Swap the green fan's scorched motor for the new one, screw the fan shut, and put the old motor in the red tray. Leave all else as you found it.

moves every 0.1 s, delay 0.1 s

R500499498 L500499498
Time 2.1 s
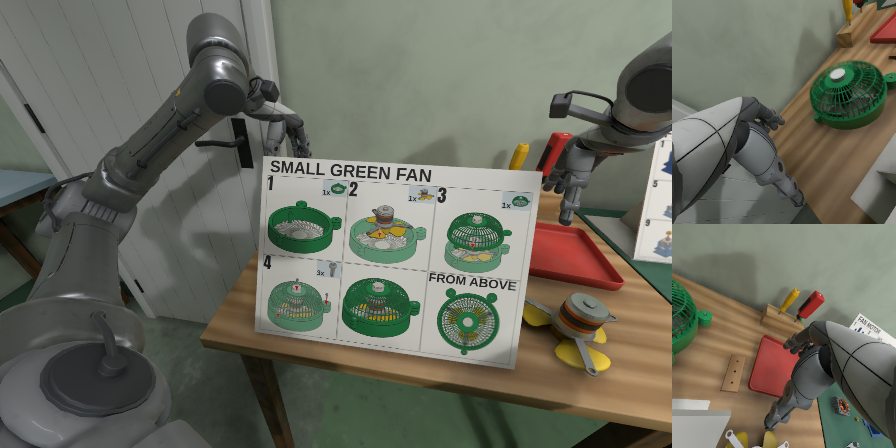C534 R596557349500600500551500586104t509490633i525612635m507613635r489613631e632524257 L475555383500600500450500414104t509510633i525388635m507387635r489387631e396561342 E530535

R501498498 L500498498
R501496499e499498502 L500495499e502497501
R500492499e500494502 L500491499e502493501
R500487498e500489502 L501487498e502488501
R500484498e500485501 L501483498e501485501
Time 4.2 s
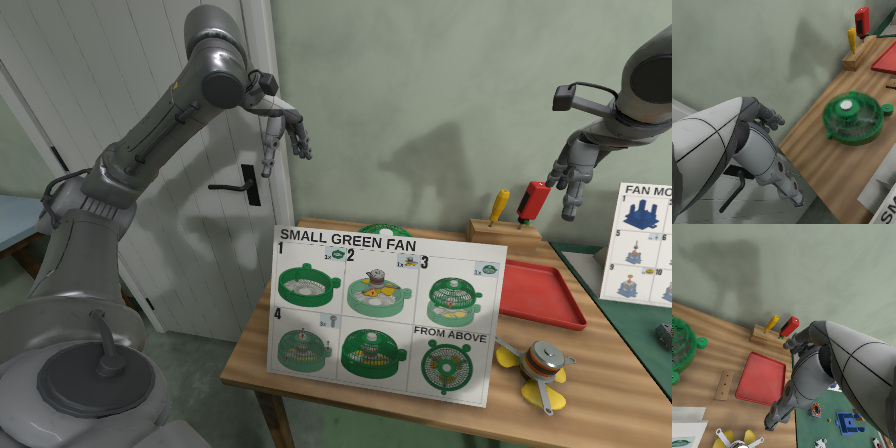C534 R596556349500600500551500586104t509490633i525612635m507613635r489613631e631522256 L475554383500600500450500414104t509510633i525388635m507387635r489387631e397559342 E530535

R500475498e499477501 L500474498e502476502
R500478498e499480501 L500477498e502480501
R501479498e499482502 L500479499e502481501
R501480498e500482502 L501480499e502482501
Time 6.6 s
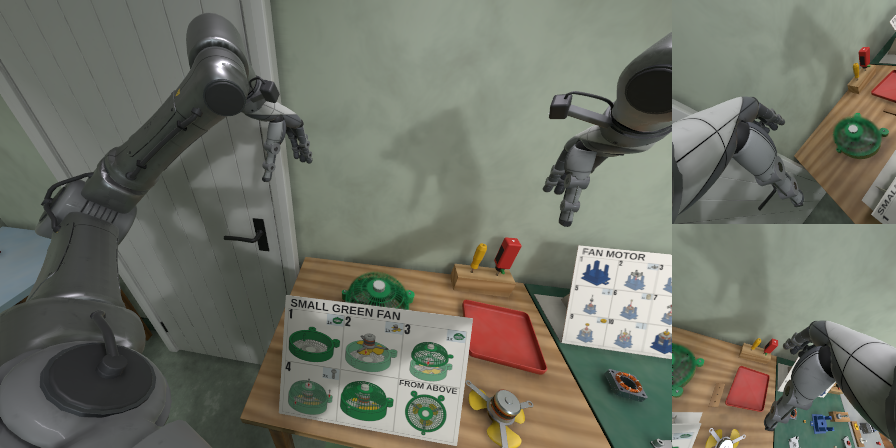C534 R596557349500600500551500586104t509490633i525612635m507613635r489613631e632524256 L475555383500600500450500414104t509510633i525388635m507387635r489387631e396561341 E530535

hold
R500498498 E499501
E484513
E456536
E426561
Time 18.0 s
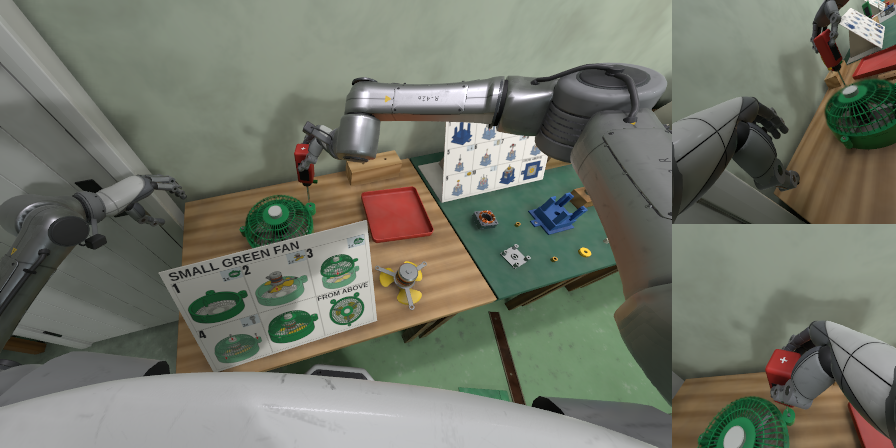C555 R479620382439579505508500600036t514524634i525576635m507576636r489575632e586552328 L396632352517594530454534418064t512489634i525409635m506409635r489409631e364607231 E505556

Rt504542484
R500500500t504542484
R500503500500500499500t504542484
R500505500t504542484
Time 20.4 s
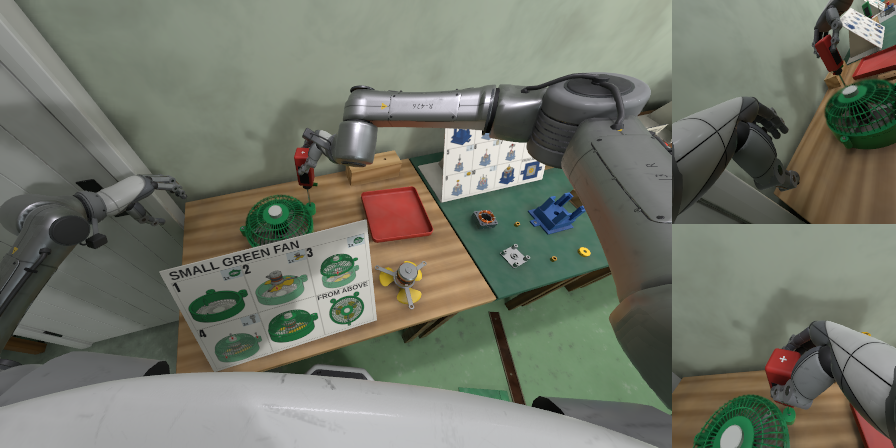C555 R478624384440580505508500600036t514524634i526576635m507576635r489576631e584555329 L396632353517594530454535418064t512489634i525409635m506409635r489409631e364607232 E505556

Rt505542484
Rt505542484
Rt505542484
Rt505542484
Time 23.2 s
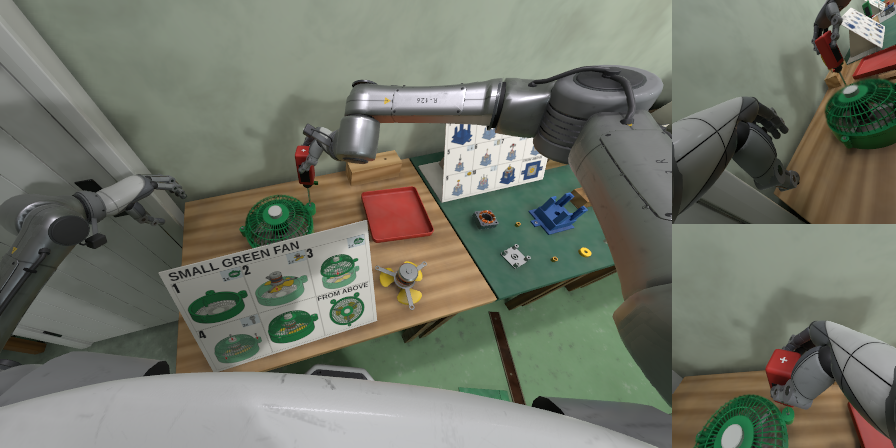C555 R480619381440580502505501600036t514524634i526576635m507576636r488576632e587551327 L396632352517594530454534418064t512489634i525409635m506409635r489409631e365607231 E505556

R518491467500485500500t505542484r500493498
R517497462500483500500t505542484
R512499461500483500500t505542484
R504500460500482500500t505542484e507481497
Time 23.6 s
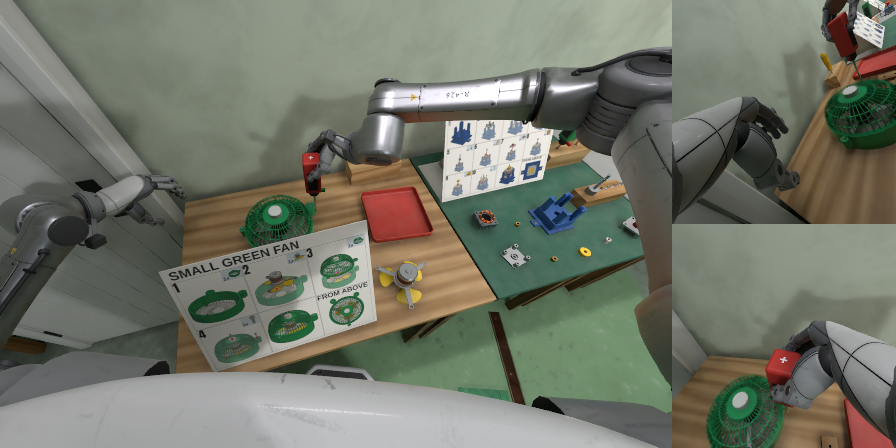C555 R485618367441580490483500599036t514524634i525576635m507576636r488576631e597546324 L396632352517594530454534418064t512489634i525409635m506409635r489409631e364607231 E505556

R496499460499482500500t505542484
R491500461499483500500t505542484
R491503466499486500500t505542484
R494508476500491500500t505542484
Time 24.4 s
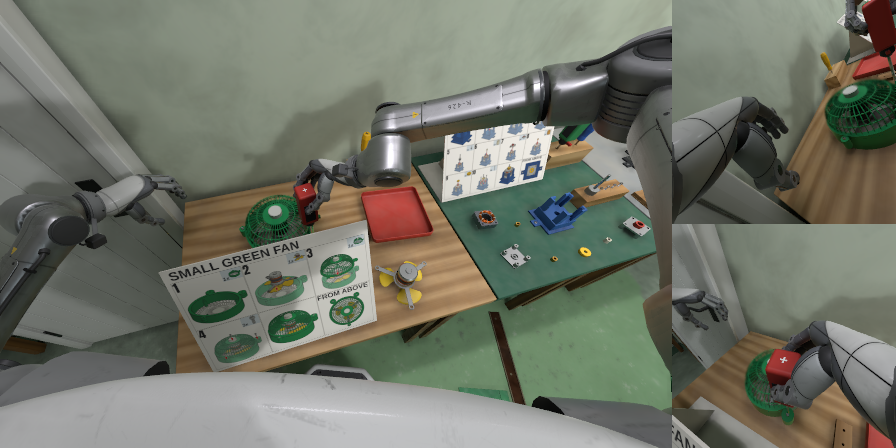C555 R482622349446580474458501591036t514524634i525576635m507576636r488575631e595541325 L396632352517594530454534418064t512489634i525409635m506409635r489409631e364607231 E505556

Rt505542484
Rt505542484
Rt505542484
R502499497t504542484
Rt504542484
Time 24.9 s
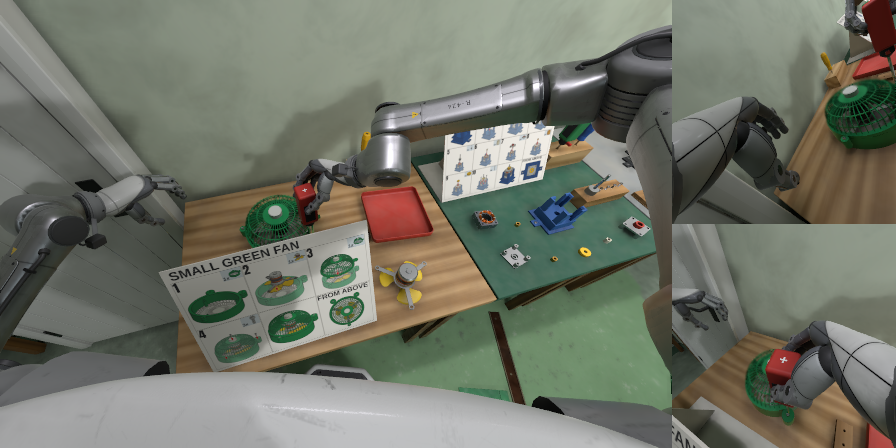C555 R482621349446580474458501591036t514524634i525576635m507576636r488576631e595541325 L396632352517594530454534418064t512489634i525409635m506409635r489409631e364607231 E505556

Rt504542484
Rt504542484
Rt504542484
Rt504542484
R501500498t504542484
R500501498t504542484
R500503499t504542484
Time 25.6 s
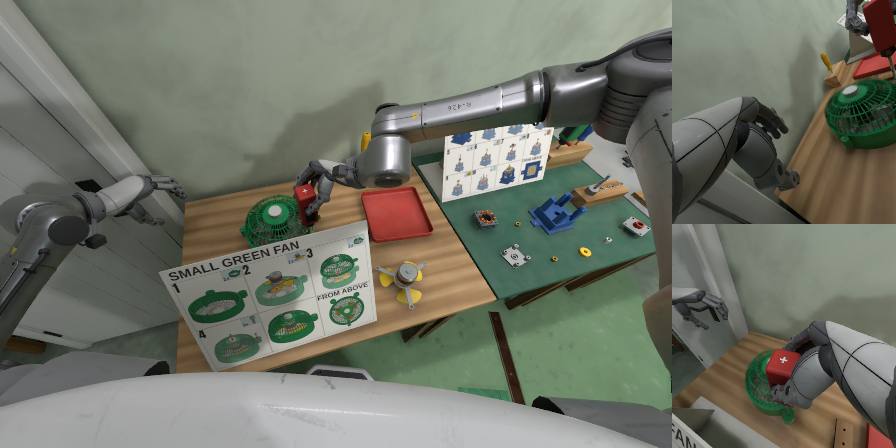C555 R482622348446580474458501591036t514524634i525576635m507576636r488575631e595542325 L396632352517594530454534418064t512489634i525409635m506409635r489409631e364607231 E505556

R501503499t504542484
R501504498t504542484
R501504498t504542484
R501505498t504542484
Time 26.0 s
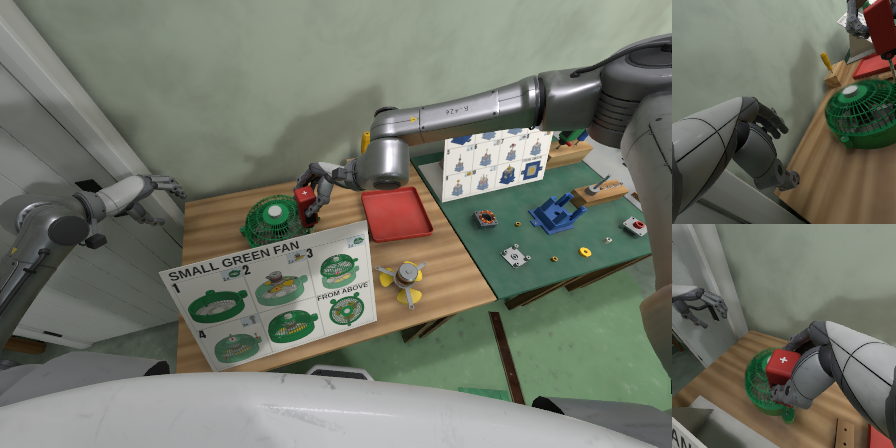C555 R482624349446580474458501591036t514524634i525576635m507576636r488575631e595544325 L396632352517594530454534418064t512489634i525409635m506409635r489409631e364607231 E505556

R502507498t504542484
R502507498499500500500t504542484
R502507499t504542484
R501507499t504542484
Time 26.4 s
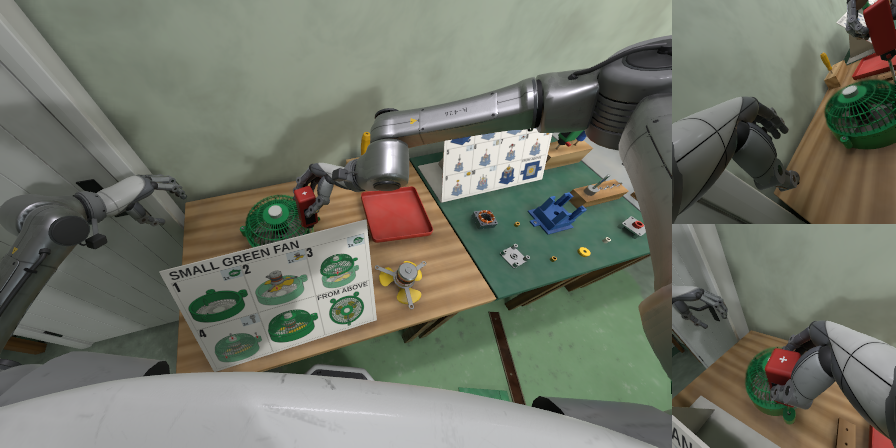C555 R481624349445580474458501591036t514524634i526575635m507576635r489575631e595544326 L396632353517594530454535418064t512489634i525409635m506409635r489409631e364607232 E505556

Rt504542484
Rt504542484
Rt504542484r500494499
Rt504542484
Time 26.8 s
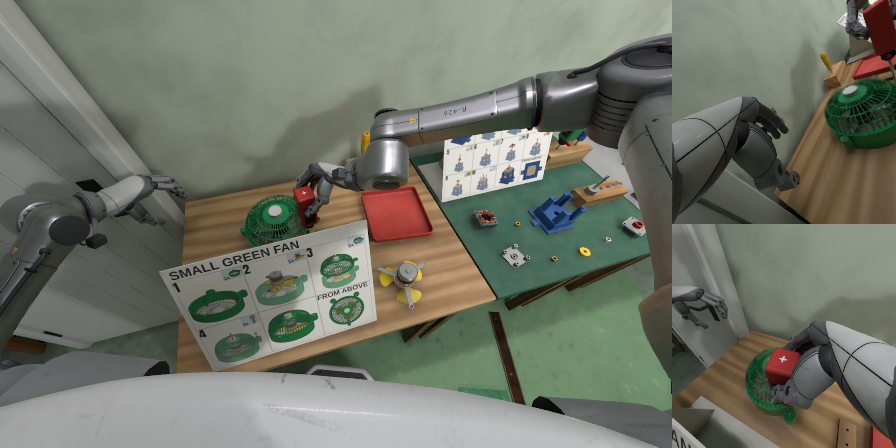C555 R481624349446580474458501591036t514524634i526576635m507576635r489575631e595544326 L396632353517594530454534418064t512489634i525409635m506409635r489409631e364607232 E505556

Rt504542484
Rt504542484
R502506498t504542484
Rt504542484
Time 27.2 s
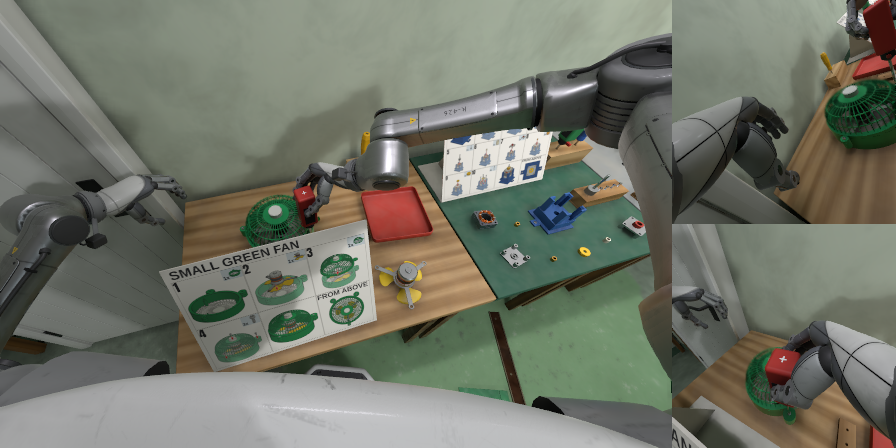C555 R481624349446580474458501591036t514524634i526576635m507576635r489575631e595544326 L396632353517594530454534418064t512489634i525409635m506409635r489409631e364607232 E505556

R502506498t504542484
Rt504542484
R502506498t504542484
Rt504542484
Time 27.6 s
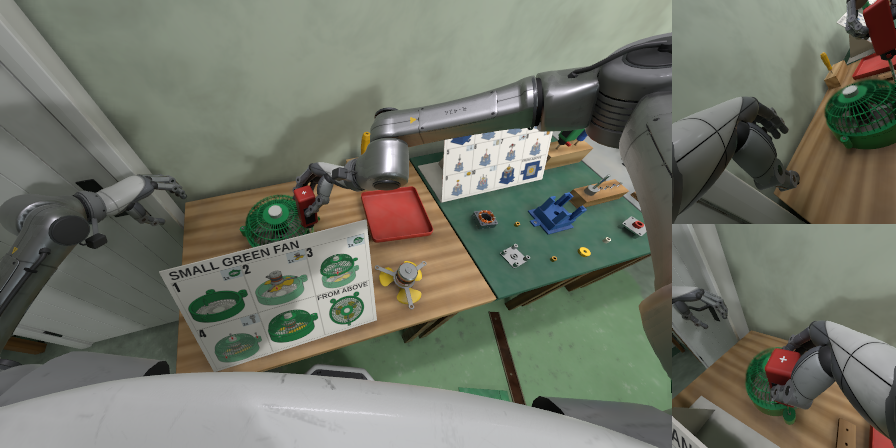C555 R481624349446580474458501591036t514524634i526576635m507576635r489576631e595543326 L396632353517594530454534418064t512489634i525409635m506409635r489409631e364607232 E505556

R502506498t504542484
Rt504542484
R502506498t504542484
Rt504542484
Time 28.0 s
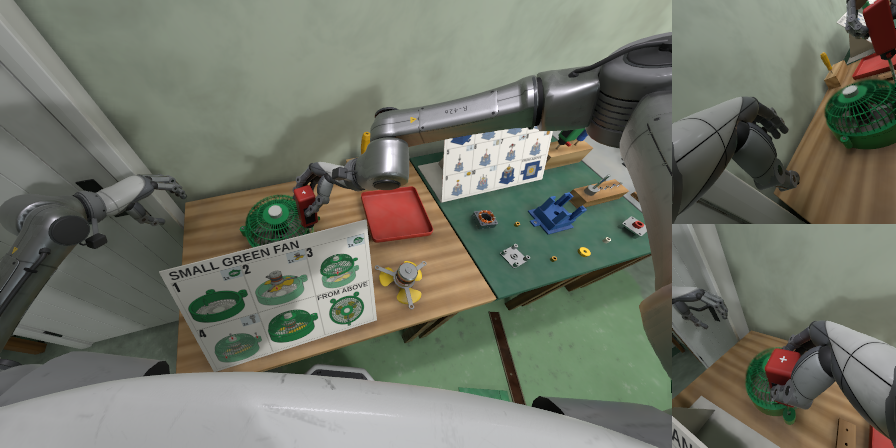C555 R481624349446580474458501591036t514524634i526576635m507576635r489576631e595543326 L396632353517594530454534418064t512489634i525409635m506409635r489409631e364607232 E505556

Rt504542484
R502506498t504542484
Rt504542484
Rt504542484
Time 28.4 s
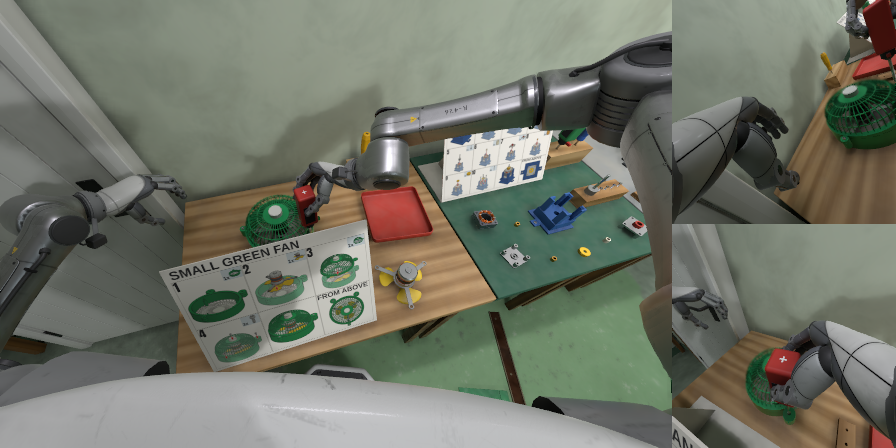C555 R481623349446580474458501591036t514524634i526576635m507576635r489576631e595543326 L396632353517594530454534418064t512489634i525409635m506409635r489409631e364607232 E505556

Rt504541484
Rt504541484
Rt504542484
Rt504542484
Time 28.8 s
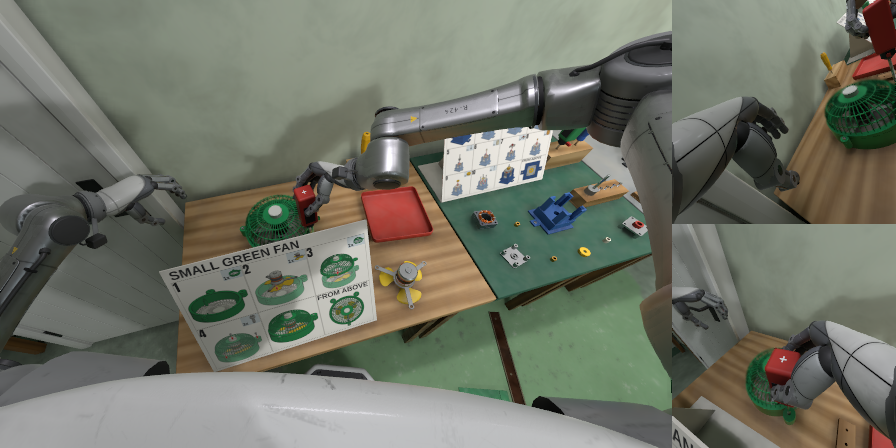C555 R481623349446580474458501591036t514524634i526576635m507576635r489575631e595543326 L396632353517594530454534418064t512489634i525409635m506409635r489409631e364607232 E505556

Rt505542484
Rt505542484
Rt505542484
Rt505542484
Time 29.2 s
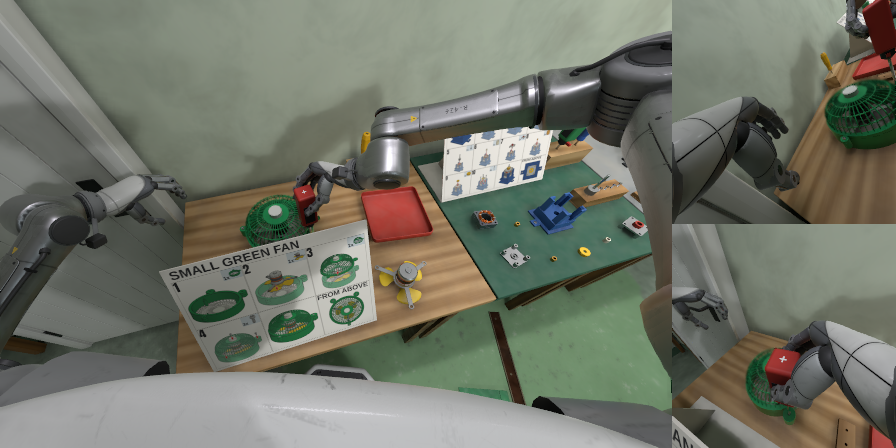C555 R481623349446580474458501591036t514524634i526576635m507576635r489576631e595543326 L396632353517594530454534418064t512489634i525409635m506409635r489409631e364607232 E505556

Rt505542484
Rt505542484
Rt505542484
Rt505542484
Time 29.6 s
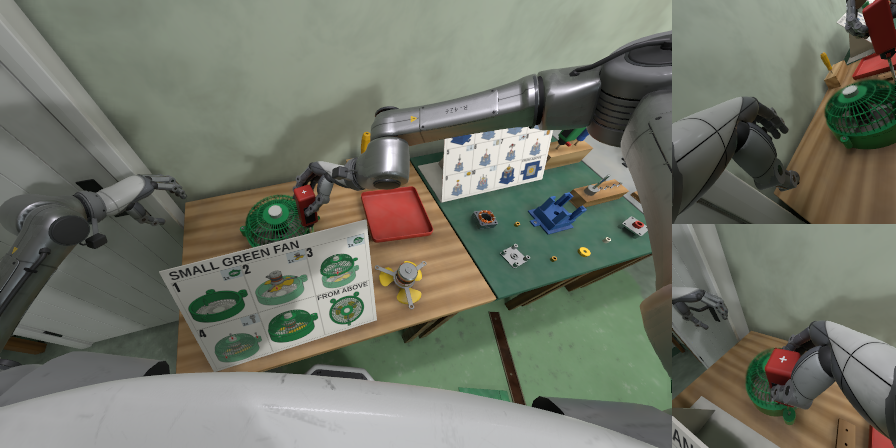C555 R481623349446580474458501591036t514524634i526576635m507576635r489576631e595543326 L396632353517594530454534418064t512489634i525409635m506409635r489409631e364607232 E505556

Rt505542484
Rt505542484
Rt505542484
Rt505542484
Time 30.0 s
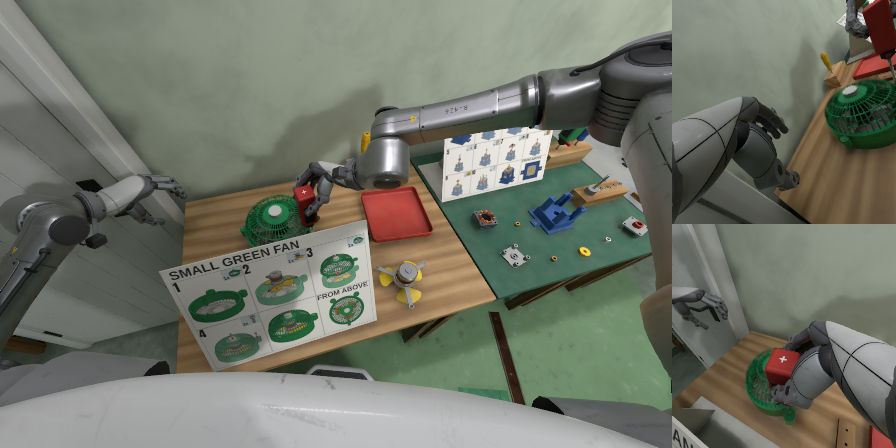C555 R481623349446580474458501591036t514524634i526576635m507576635r489576631e595543326 L396632353517594530454534418064t512489634i525409635m506409635r489409631e364607232 E505556

Rt505542484
R502506498t505542484
R502503498t505542484
R501498498t505542484
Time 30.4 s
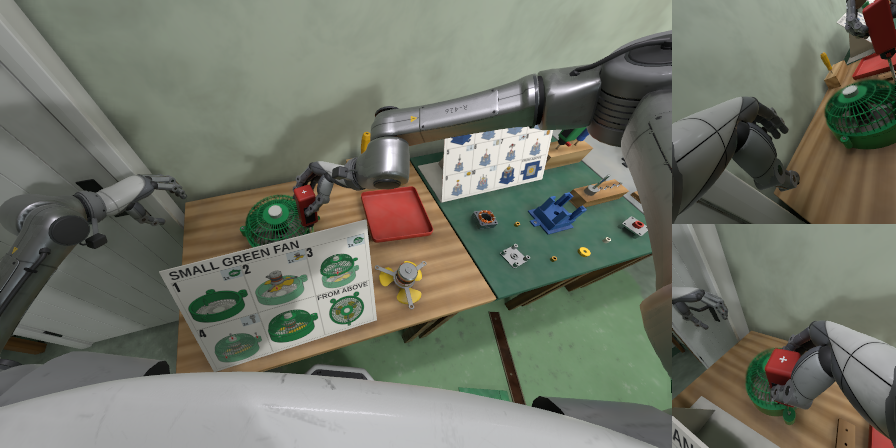C555 R482623349446580474458501591036t514524634i526575635m507576635r489576631e595543326 L396632353517594530454534418064t512489634i525409635m506409635r489409631e364607232 E505556

R501487498t505542484
R498474499t505542483
R488464501501501500500t505542484
R475464502501502500500t505542484r500493498e476477506
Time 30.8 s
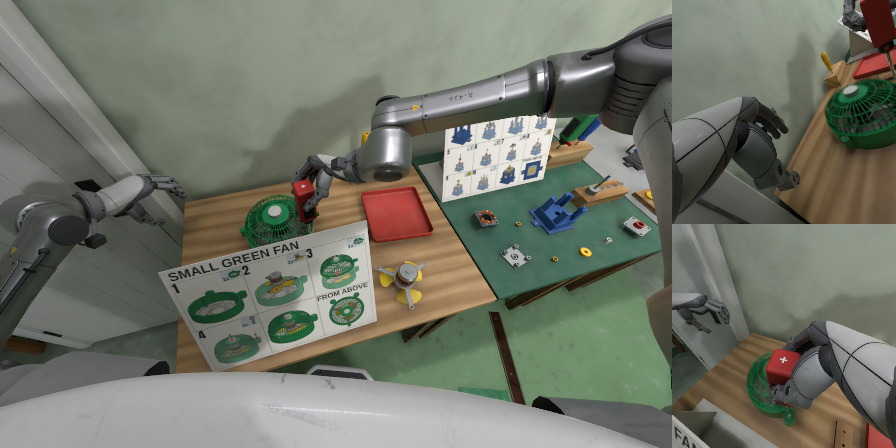C555 R480615349446580474458501591036t514524634i526576635m507576636r489576632e594536325 L395632352517594530454534418064t512489634i525409635m506409635r489409631e364607231 E505556

R462470505500503500500t505542484e467483509
R454477509500504500500t505542484e459492511
R450484510500505500500t505542484e454500511
R450488510501505500500t505542484e451505510
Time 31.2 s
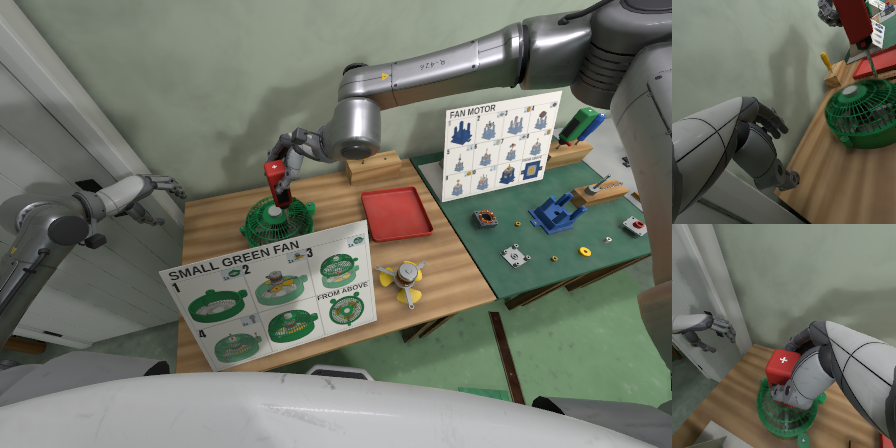C555 R462605353445580477463502593036t514524634i526575635m507576636r489575632e578531329 L396632352517594530454534418064t512489634i525409635m506409635r489409631e365607231 E505556

R451497510501505501500t505542484e450510508
R451504510501505501500t505542484
R451512509500505501500t505542484
R453517509501505500500t505542484
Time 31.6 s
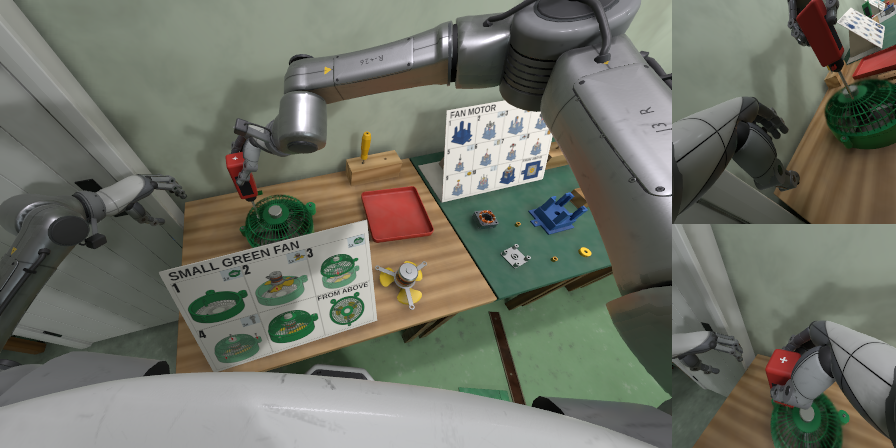C555 R441607358443580480469502595036t514524634i526575635m507576636r489575632e558536331 L396632352517594530454534418064t512489634i525409635m506409635r489409631e365607231 E505556

R461524507501505500500t505542484
R472528505t505542484
R486527503501502501500t505542484
R497522501t505542484
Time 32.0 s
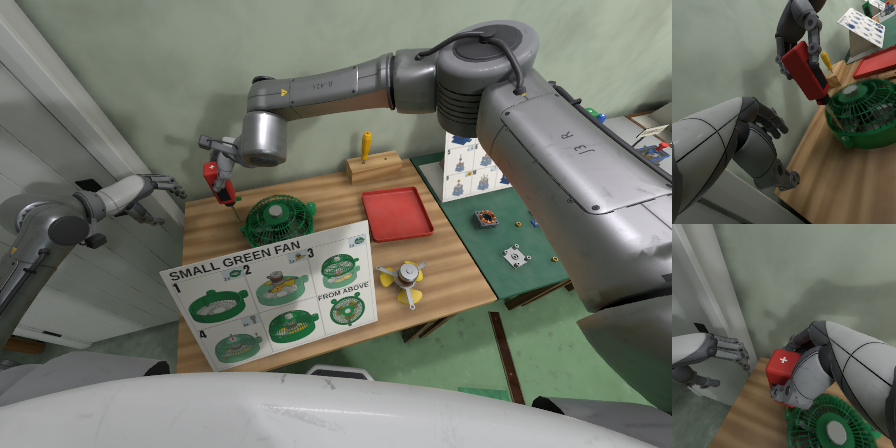C555 R429617360443580482472502596036t514524634i526575635m507576636r489575632e545545331 L396632352517594530454534418064t512489634i525409635m506409635r489409631e365607231 E505556

R502513499t505542484
Rt505542484
Rt505542484
Rt505542484
